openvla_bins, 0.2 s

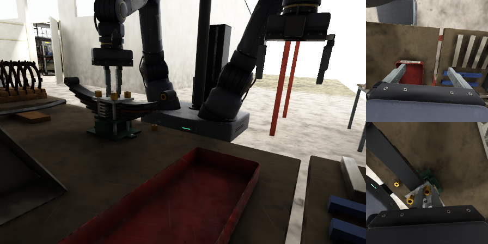R -213 -98 675, -5 96 27, -86 10 -50, 18. L 230 -101 480, -5 96 28, 85 19 -49, 110. Base. Camera 258, 5 -96 -28

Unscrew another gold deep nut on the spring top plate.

128 128 128 129 107 121 28 128 128 128 128 128 128 255 128 128 128
